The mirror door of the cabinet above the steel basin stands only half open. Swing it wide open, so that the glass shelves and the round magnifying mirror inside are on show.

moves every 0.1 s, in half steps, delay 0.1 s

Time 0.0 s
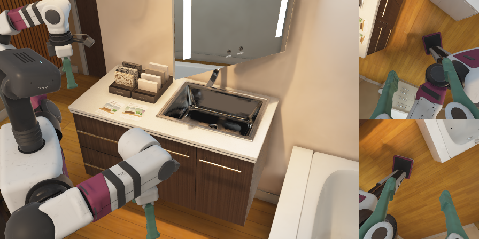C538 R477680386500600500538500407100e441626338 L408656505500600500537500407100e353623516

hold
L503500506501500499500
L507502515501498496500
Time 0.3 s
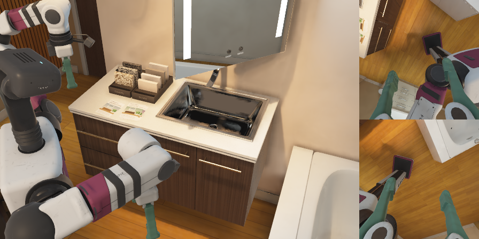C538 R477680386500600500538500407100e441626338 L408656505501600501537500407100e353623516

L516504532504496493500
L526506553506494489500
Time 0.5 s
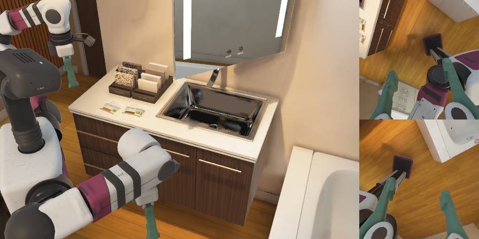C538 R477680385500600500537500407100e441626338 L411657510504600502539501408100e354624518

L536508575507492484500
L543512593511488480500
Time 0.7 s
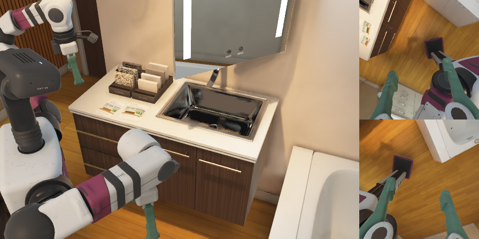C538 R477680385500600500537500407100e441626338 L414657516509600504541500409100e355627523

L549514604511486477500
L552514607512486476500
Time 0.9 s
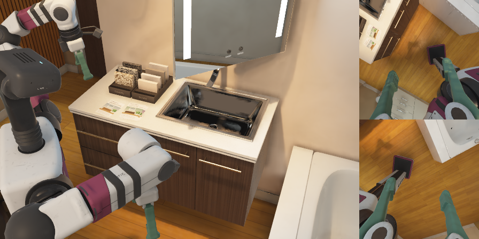C538 R477680386500600500537500407100e441626338 L419659527517598508546500411100e357632530

L552514607514486474500
L551514608514486474500
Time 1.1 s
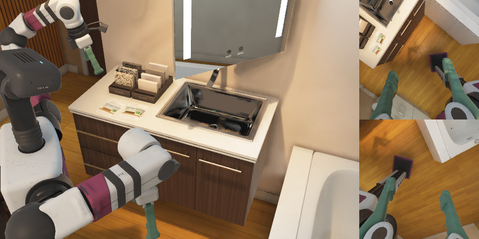C538 R477680386500600500537500407100e441626338 L425660539525596513551499414100e359637535

L551516608514486474500
L551518608514486477500
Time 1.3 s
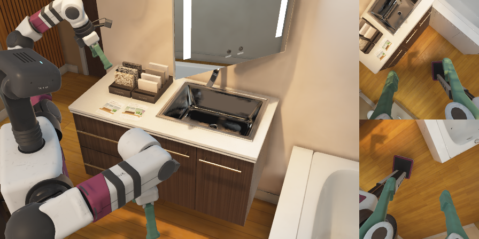C538 R477680386500600500537500407100e441626338 L431663554535592520556497417100e361643541

L554516608512486476500
L552516610514486474500e526556536
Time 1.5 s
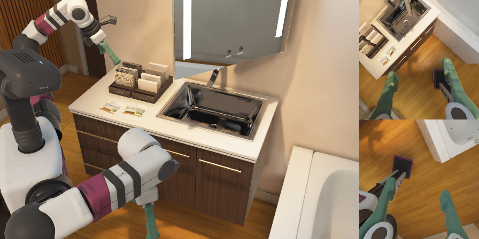C538 R477680386500600500537500407100e441626338 L436664563540589524559496419100e363647544

L552518607515484473500e530562538
L553518605515484473500
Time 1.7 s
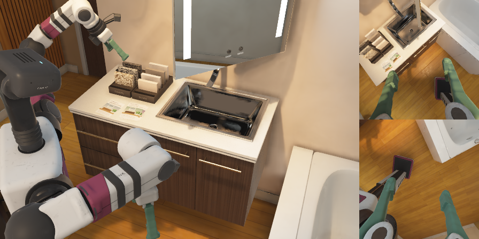C538 R477680386500600500537500407100e441626338 L441667575547583531563493422100e367654548

L554518608515484473500
L556518605514484472500
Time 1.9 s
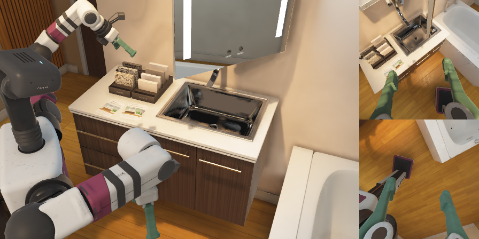C538 R477680386500600500538500407100e441626338 L447669586553576537566491426100e371660552

L558518598515484473500
L558514590515484473500
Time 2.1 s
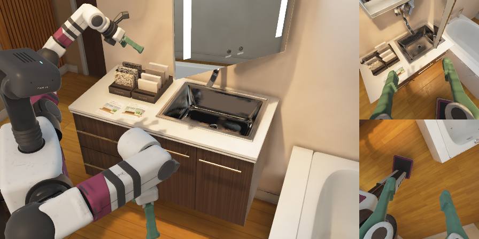C538 R477680386500600500538500407100e441626338 L453671597558569544569487429100e376667554

L552510573512486476500
L543508556511490480500
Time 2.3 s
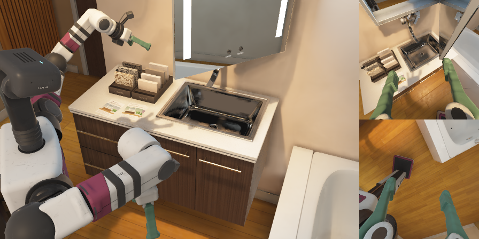C538 R477680386500600500537500407100e441626338 L459673606561562549571484432100e381671555

L532504536511492486500
L520502522507494490500
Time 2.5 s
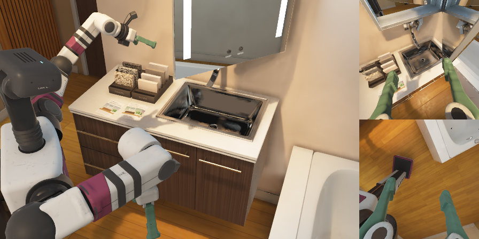C538 R477680386500600500537500407100e441626338 L462674610563557553572482433100e384674556

L510500510
L503498503
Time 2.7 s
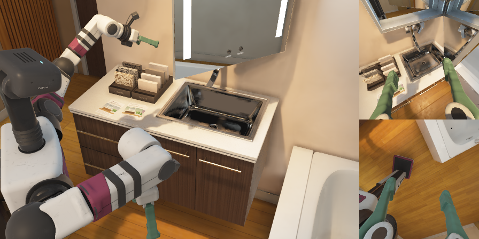C538 R477680386500600500537500407100e441626338 L464674612563555554573481434100e385675556

hold
hold
L510502504501500496500
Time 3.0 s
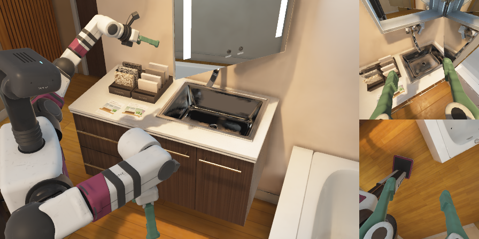C538 R477680386500600500538500407100e441626338 L464674612563555554573481434100e385675556

L524506510503498494500
L544508515503498491500
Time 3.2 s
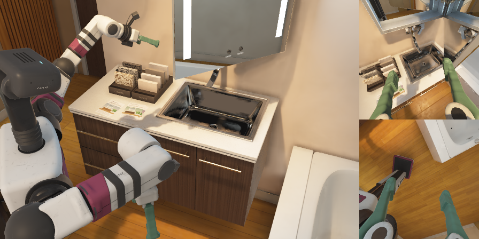C538 R477680386500600500538500407100e441626338 L465674612564554555573480434100e387676556

L562510519504498487500
L572510518505496483500
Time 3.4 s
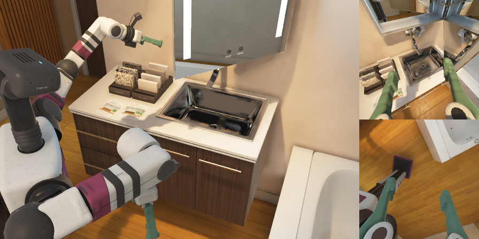C538 R477680386500600500537500407100e441626338 L470675614566551556572478434100e393679556

L572508512505496483500
L562502496504500487500
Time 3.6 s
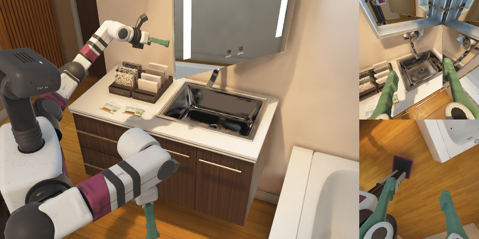C538 R477680386500600500537500407100e441626338 L481677616568544558572474435100e400681555

L552500478503504491500
L548498460500508494500
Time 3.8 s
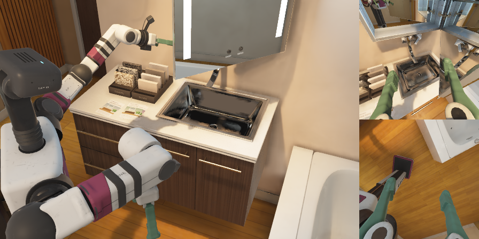C538 R478680386500600500537500407100e441626338 L487677614571542557570473434100e404682554

L545500443497512497500
L554502422496518499500
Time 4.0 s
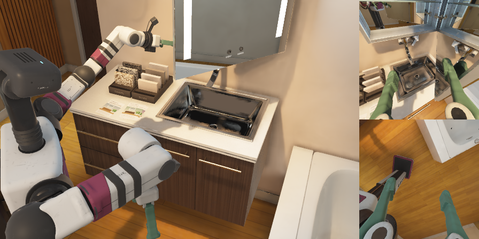C538 R477680386500600500538500407100e441626338 L490677611573541555568471432100e406684553

L561504409496520501500
L570504400494520500500
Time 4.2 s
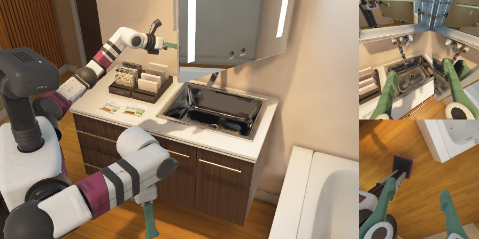C538 R477680386500600500537500407100e441626338 L497678600577542548562470427100e409686552

L572504400494518497500
L575506400493516496500
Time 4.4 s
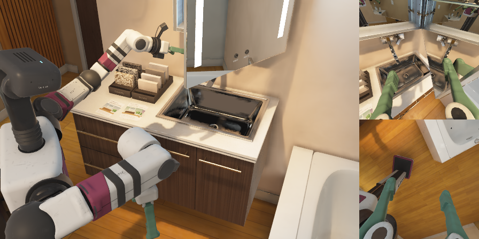C538 R477680386500600500537500407100e441626338 L504678591580543543558468425100e414688550

L580506404493514493500
L588506407493512490500
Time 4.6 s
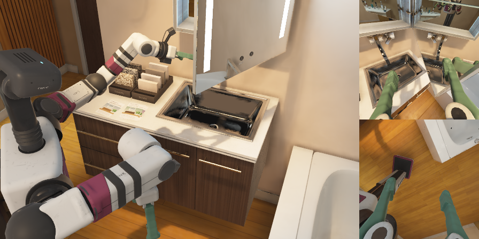C538 R477680386500600500537500407100e441626338 L515679578583542536551464422100e421690547

L594506407493512490500
L599508410491510489500
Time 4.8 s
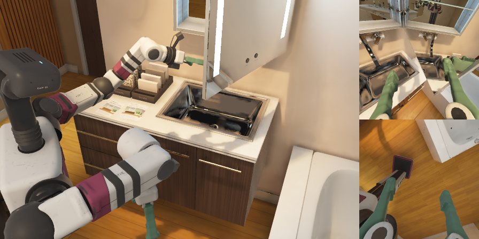C538 R477680386500600500538500407100e441626338 L522680571586540533548461421100e429692542

L602508413490506487500
L605510415487502485500
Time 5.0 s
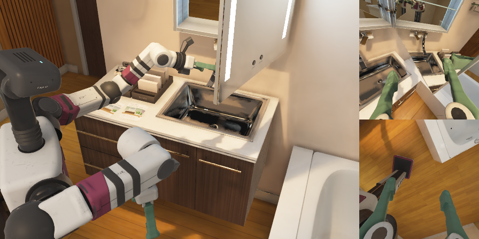C538 R477680386500600500538500407100e441626338 L533681561588537528544456421100e437692535

L604512422484500482500
L600512432480492478500
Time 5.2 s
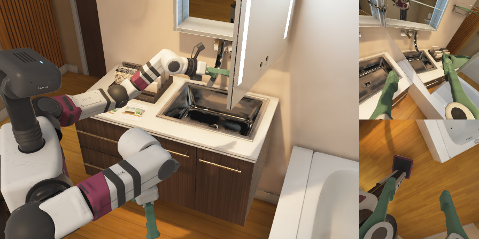C538 R477680386500600500538500407100e441626338 L545682552591533526540450424100e444690528

L594512444478486473500
L576512454481486476500
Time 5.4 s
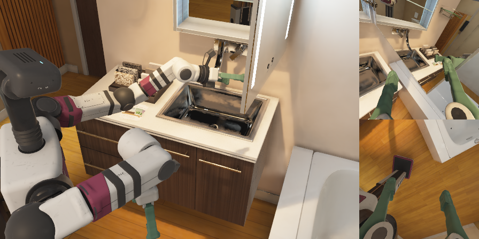C538 R477680386500600500537500407100e441626338 L556683545592527527538440430100e450686520

L549510464487490482500
L524506479491494489500
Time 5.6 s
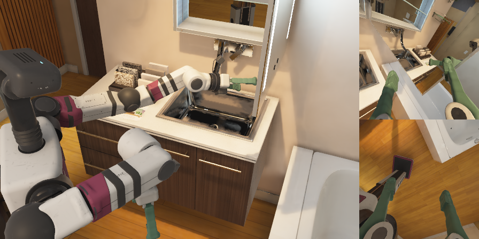C538 R477680385500600500537500407100e441626338 L564684539593522529536433435100e454682514

hold
hold
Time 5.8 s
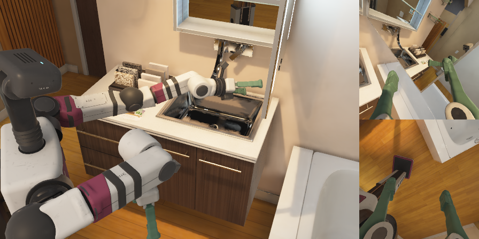C538 R478680385500600500538500407100e441626338 L566685537593519530535430438100e455681513

hold
hold
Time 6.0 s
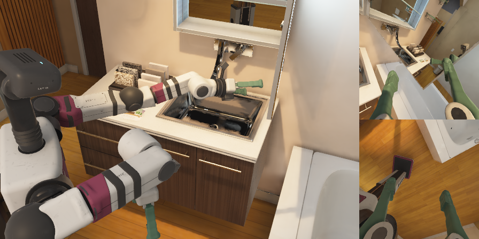C538 R477680386500600500538500407100e441626338 L566685538593519530535430438100e455681513

hold
L493500507
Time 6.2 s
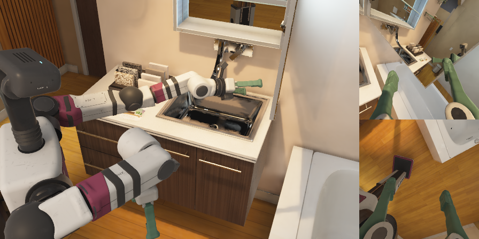C538 R477680386500600500538500407100e441626338 L566685538593519530535430438100e455681513

L482498516500502500500
L462498527499506499500
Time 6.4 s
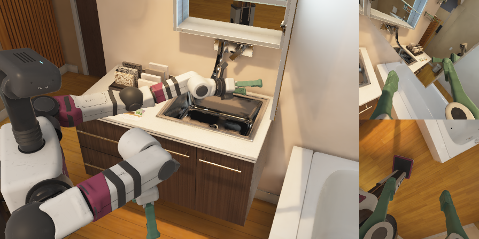C538 R478680385500600500538500407100e441626338 L565685539593519530535430438100e453684515

L442496533499510499500
L424498529501512499500
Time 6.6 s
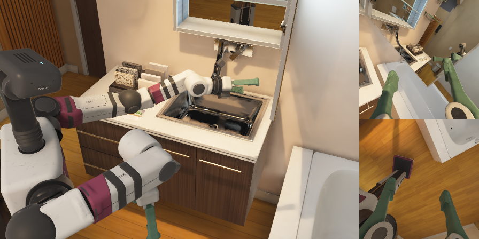C538 R478680385500600500537500407100e441626338 L560684542594519528533430437100e449692521

L413500521501512499500
L415500518501508499500
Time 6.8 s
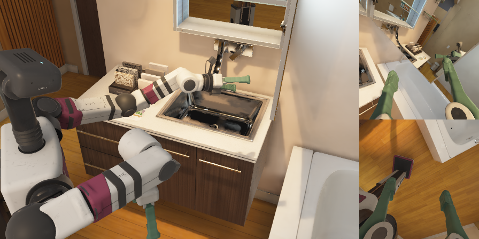C538 R477680386500600500538500407100e441626338 L551684545595519524530430435100e442700527

L425500516500506500500
L446500512500504500500
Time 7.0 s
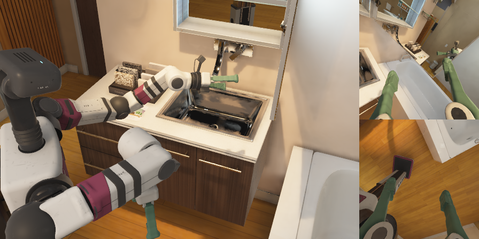C538 R477680386500600500538500407100e441626338 L542684547596518521528430434100e435704531

L470500507
L487500504
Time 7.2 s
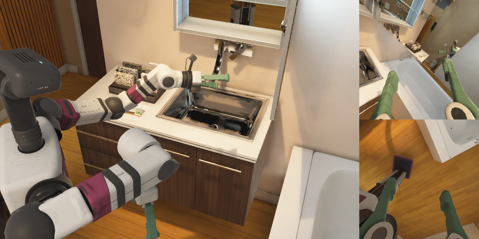C538 R477680386500600500537500407100e441626338 L536684548596518520527430434100e432705533

hold
hold
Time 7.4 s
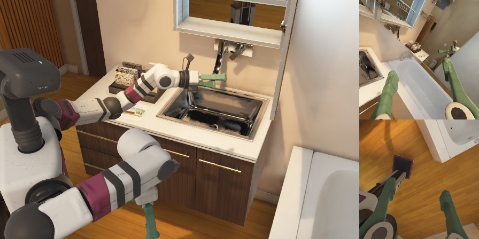C538 R477680386500600500537500407100e441626338 L536684548596518520527430434100e432705534

hold
hold
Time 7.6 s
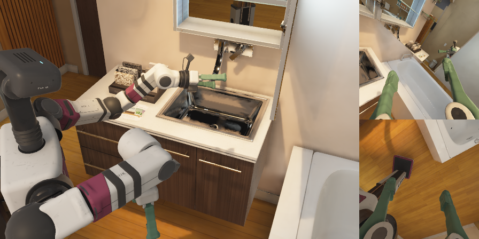C538 R477680386500600500537500407100e441626338 L536684548596518520527430434100e432705534

hold
L500500500
